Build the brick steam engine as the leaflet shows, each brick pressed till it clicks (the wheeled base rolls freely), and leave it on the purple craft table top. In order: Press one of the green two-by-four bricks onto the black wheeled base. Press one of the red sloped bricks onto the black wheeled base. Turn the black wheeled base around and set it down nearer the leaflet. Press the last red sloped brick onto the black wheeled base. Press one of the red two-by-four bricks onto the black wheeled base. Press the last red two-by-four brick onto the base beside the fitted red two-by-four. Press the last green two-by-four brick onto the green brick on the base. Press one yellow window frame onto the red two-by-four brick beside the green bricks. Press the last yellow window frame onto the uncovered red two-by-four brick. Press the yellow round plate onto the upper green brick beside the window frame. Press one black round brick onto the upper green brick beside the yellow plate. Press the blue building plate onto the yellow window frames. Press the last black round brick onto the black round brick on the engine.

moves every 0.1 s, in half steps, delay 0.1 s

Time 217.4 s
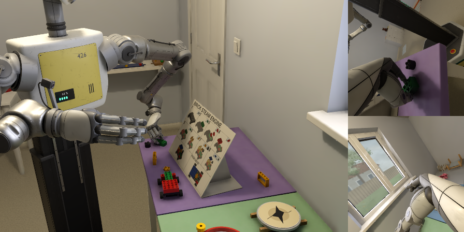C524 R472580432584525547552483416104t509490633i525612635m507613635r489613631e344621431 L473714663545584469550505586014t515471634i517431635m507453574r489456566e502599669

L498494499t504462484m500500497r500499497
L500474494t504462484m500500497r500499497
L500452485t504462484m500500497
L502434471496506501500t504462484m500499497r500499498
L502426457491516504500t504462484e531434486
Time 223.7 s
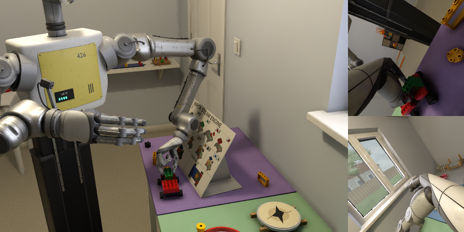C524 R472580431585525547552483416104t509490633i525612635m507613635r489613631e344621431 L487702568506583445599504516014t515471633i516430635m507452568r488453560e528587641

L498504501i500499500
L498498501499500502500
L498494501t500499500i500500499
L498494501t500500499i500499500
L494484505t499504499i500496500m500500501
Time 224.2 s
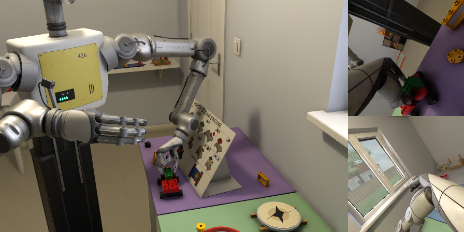C524 R472580431584525547552483416104t509490633i525612635m507613635r489613631e344621431 L486702568505584445599505516018t515474634i516428635m507452568r488453560e528587641

L490464512t499508500i500490501m500501506r500502505
L486442519500506500500t498510501i500488501r500501505
L488426521498516501500t498509501i500489500m499500507r500501506
L491422518497524503500t498509501i500490500m499500506r501501505
L496426515498530506500t498509500i500490500m500500505r501501505
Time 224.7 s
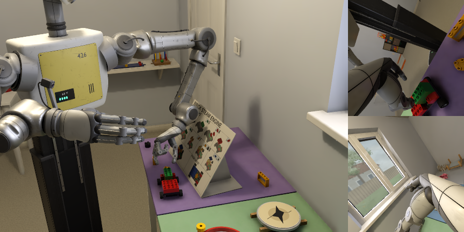C524 R472580432585525547552483416104t509490633i525612635m507613635r489613631e344621431 L484688572501583444599505509036t513485634i516413635m507453576r489455566e528576642

L498430514498534506500t498510500i500489500m500500503r500502504e504442487
L499430512499538504500t499508500i500492500r500501502e496452501
L498430516501538504500m500500501e490464507
L498428514503538505500e488468513
L500428515503536503500e485472515
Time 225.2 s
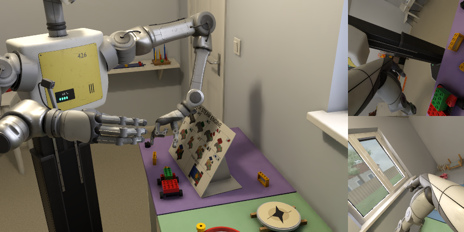C524 R472580432584525547552483416104t509490633i525612635m507613635r489613631e344621431 L483669575481582446597508478055t511498634i516400636m507453580r489456571e527560642

L500428515503536503500e488470511
L499428518504538501500e490472507
L497430524504538501500e487478509
L496442534504536499500e487480511
L495458546505536497500
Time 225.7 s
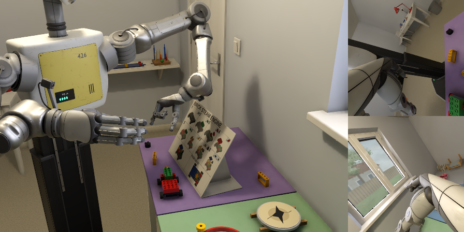C524 R472581431584525547552483416104t509490633i525612635m507613635r489613631e344621431 L482651581465583457585509448055t511498634i516400636m507453580r489456571e522552647

L494482557505536497500
L491512560505536497500
L492536558506536495500
L491550554506536495500
L490558549506536493500
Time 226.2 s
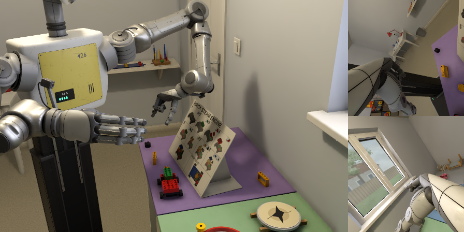C524 R472580432584525547552483416104t509490633i525612635m507613635r489613631e344621431 L481652596457586473565509424055t511498634i516400636m507453580r489456571e521551648

L489562545504536493500
L490564541503536490500
L490564541503534490500
L489564538501532488500
L487566538501534488500
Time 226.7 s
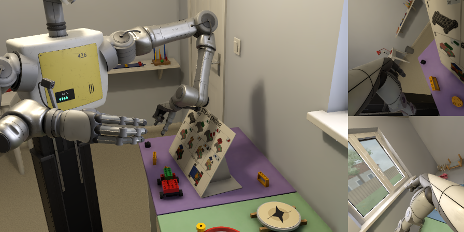C524 R472580431584525547552483416104t509490633i525612635m507613635r489613631e344621431 L478671609457590490536507407055t511498634i516400636m507453580r489456571e531562636

L488566536501534488500
L488566534499532489500
L486568527499528489500
L482572520498524491500
L482566512498516493500
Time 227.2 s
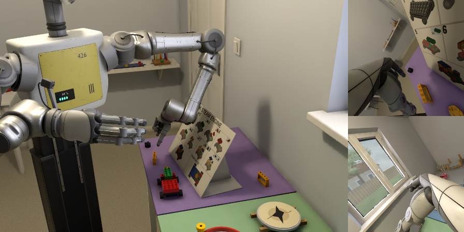C524 R472580431584525547552483416104t509490633i525612635m507613635r489613631e344621431 L476689617464593499511504401055t511498634i516400636m507453580r489456571e536576625

L484552506
L489532501
L494514500
hold
hold
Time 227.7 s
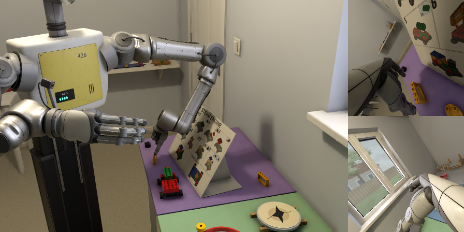C524 R472580431584525547552483416104t509490633i525612635m507613635r489613631e344621431 L473699618466594500507503400055t511498634i516400636m507453580r489456571e537589618

hold
L493520502t500499500i500502500
L487542502t500497500i500504500
L487546502i500504500
L487538501t500497500i500504500
L490528499t500497500i500504500
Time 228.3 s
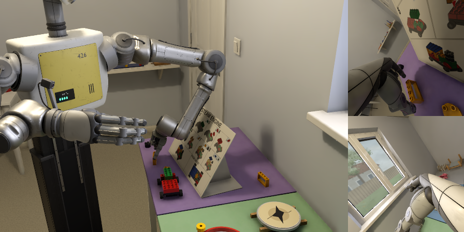C524 R472580431584525547552483416104t509490633i525612635m507613635r489613631e344621431 L471707618466594501507503400051t511495634i516404636m507453580r489456571e536596616

L493516502i500504500
L498506501t500497500i500504500
Li500504500
Lt500498500i500504500
Lt500498500i500505500
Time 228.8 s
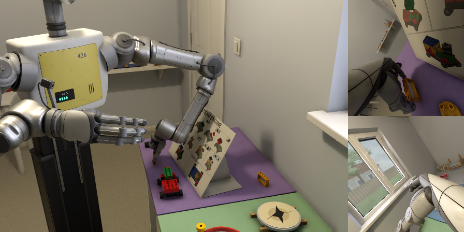C524 R472580431584525547552483416104t509490633i525612635m507613635r489613631e344621431 L470710618466594500507503400044t512492634i516411636m507453580r489456571e535600615

Li500505500
Li500505500
Lt500488499i501513498m500500499r500500499
Lt502471496i503528494m500500496r500500497
Lt503458491i505539488r500500497
Lt503459491i505538488m500500497r500500497
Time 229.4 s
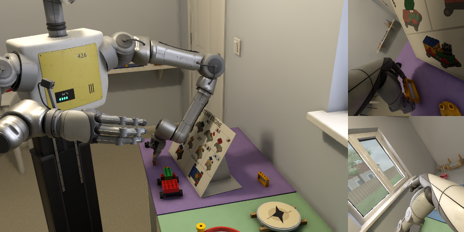C524 R472580431584525547552483416104t509490633i525612635m507613635r489613631e344621431 L470710618466594500507503400039t512490634i516416635m507453577r489456569e535600615

L498496499t504457490i505541487m500500497r500500497
L497476495t504458490i504541486m500500497r500500497
L497450489t504458490m500500497r500500497
L498426487499492504500t504459490m500500497r500499497
L499414487500484508500t505459490m500500497r500499497
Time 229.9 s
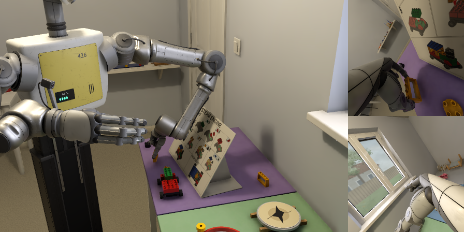C524 R472580431584525547552483416104t509490633i525612635m507613635r489613631e344621431 L470703616465594500507503400038t512488634i525416636m507453573r489456564e536596616

L505418491497474510500t505459490m500500497
L507428496497468512500t506459490i497542485m500499497r500499498
L510434501494464513500
L512434501492464512500
L512432501493464510500t508459490r500499499
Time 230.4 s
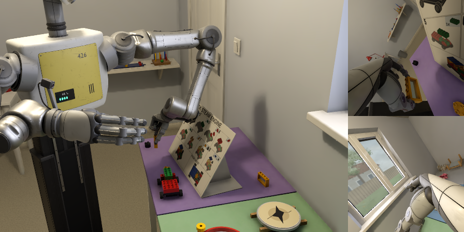C524 R472580431584525547552483416104t509490633i525612635m507613635r489613631e344621431 L472683614458590487532502405037t512488634i528417636m507452568r489455561e533574633

L510432501495462509500
L511434497494462507500t510459489i494542484
L515436492494462507500t511459490
L519444478494462505500t511458490i500542486
L523458465495462503500t511457490i507539488
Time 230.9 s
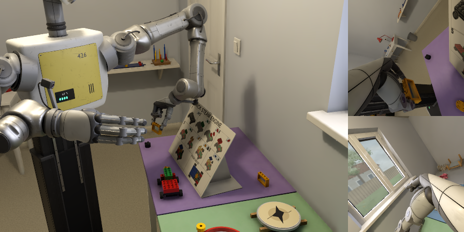C524 R472580432584525547552483416104t509490633i525612635m507613635r489613631e344621431 L476665612460586469562501421039t512489634i514416635m507452568r489454560e519553652

L523480455498462501500t511457490
L521502448498462501500t511457490
L519518443498462499500t511457490i505540487
L516528444500462500500t511457490
L511532447502462499500t511458489i501541486
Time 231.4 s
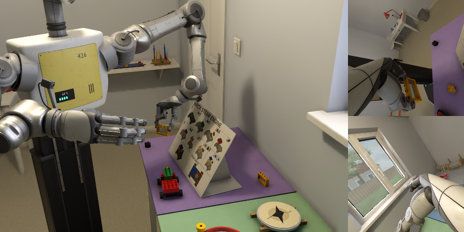C524 R472580431584525547552483416104t509490633i525612635m507613635r489613631e344621431 L483664598472586457585501447038t512488634i523416636m507452568r489454560e517551654

L507534446503462497500t511458490i497542485
L505534445505462497500t512458490i501541486e526530474
L503534447505462497500t512458489i506540487e527528472
L499534446507462498500t512458489i501541486
L494534448509462498500t512458489
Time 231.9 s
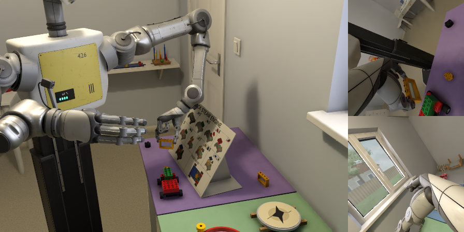C524 R472580431584525547552483416104t509490633i525612635m507613635r489613631e344621431 L486674584489588454598501478039t512489634i515416635m507452568r489454560e523558648

L492534450510462501500t513457490i507539488
L492532450510464501500t512458490
L492534450512464501500t512458490
L495536446512466501500t512458490i505540487
L501544440510476501500t512458490
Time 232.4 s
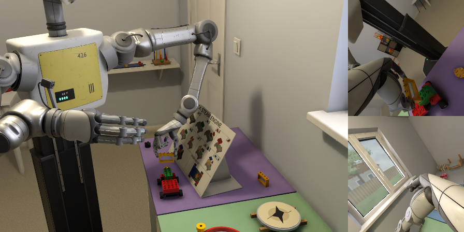C524 R472580432584525547552483416104t509490633i525612635m507613635r489613631e344621431 L485683570502593462599503512039t512488634i518416635m507452568r489454560e530569640

L508550436504486499500t512458489i502541486
L509546446t512458489i499542485
L506534464500498500500t513458490
L503522484t513458490i500541486
Lt514458490i497542485
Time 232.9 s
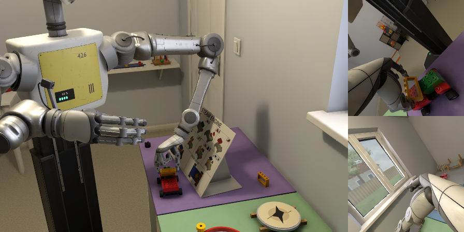C524 R472580431584525547552483416104t509490633i525612635m507613635r489613631e344621431 L487694557504594466598503521038t512488634i525416636m507452568r489454560e535581628

Lt514458490i500541486
Lt514457489i506539488
Lt514458489i504540487
Lt514458490i500542486
Lt515457489i507539488
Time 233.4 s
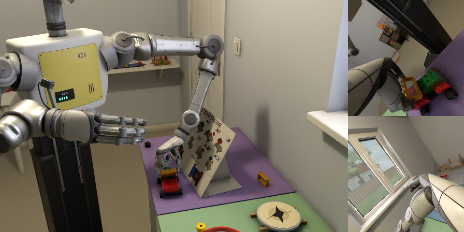C524 R472580431584525547552483416104t509490633i525612635m507613635r489613631e344621431 L487694557504594466598503521039t512488634i514416635m507452568r489454560e535583627

Lt514457489
Lt514458490i506540488
Lt514458490i504541487
L499500502t514458490
L495502509502502499500t514458489
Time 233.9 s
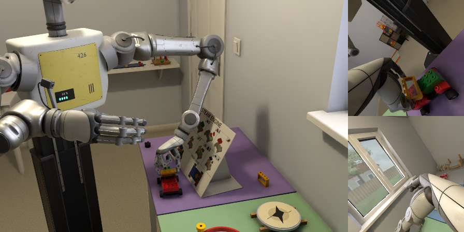C524 R472580431584525547552483416104t509490633i525612635m507613635r489613631e344621431 L487694557504594466598503521039t512488634i517416635m507452568r489454560e535583627

L493504517506504500500t514458489i505540487
L494504513t514458489
L496506505t514458489
Lt514458490i503541487
Lt514458490
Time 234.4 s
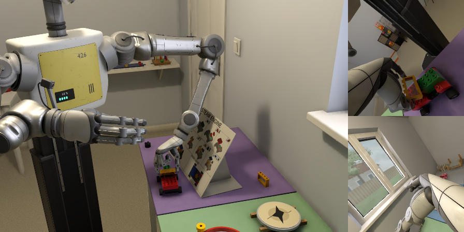C524 R472580431584525547552483416104t509490633i525612635m507613635r489613631e344621431 L486696560504595469598502519039t512488634i518416635m507452568r489454560e536582626

Lt515458490i506540488
Lt514458489
L498500501t514458490
L499488502498502499500t514458490i505541487
L499478504t514458490
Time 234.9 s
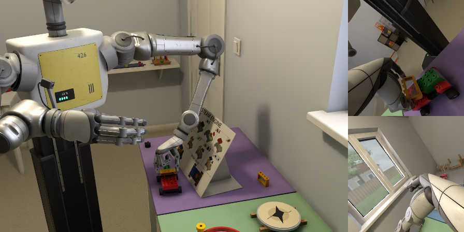C524 R472580431584525547552483416104t509490633i525612635m507613635r489613631e344621431 L486695560504595469598502519038t512488634i517415635m507452568r489454560e536582625

L501484513494506498500t514458490
L502500523492508500500t514458490
L501514519494506500500t514458490i506540488
L500518508496504501500t514458490
L498512501t514458490i505541487
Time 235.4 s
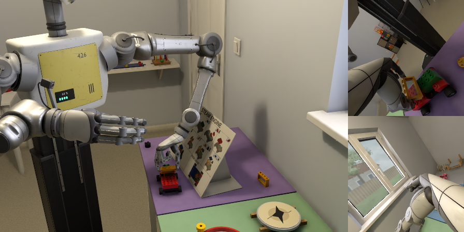C524 R472580432584525547552483416104t509490633i525612635m507613635r489613631e344621431 L487695563502593464599503514038t512488634i518415635m507452568r489454560e534581630

Lt514458490
Lt514458490i502542486
Lt514458490
Lt514458490i504541487
L500502500t514458490i507540488
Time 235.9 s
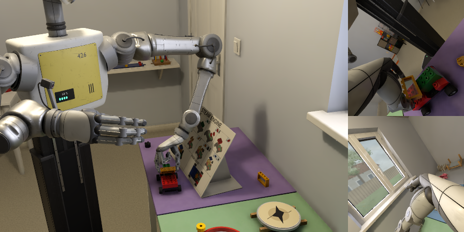C524 R472580431584525547552483416104t509490633i525612635m507613635r489613631e344621431 L486695563502593464599503513039t512488634i514415635m507452568r489454560e534582630

Lt514458490
Lt514458490
Lt514458490i504541487
Lt514458489i503542486
Lt514459490
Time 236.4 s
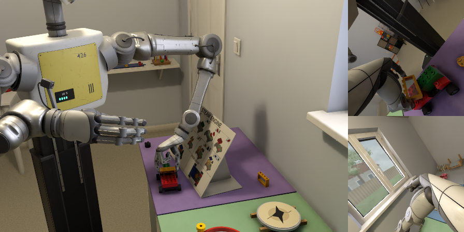C524 R472580431584525547552483416104t509490633i525612635m507613635r489613631e344621431 L486695563502593464599503513038t512488634i521415636m507452568r489454560e534582630

Lt514459490i499543485
Lt515458489i497543484
Lt515458490i494543484
Lt516458489
Lt516458489i504540487
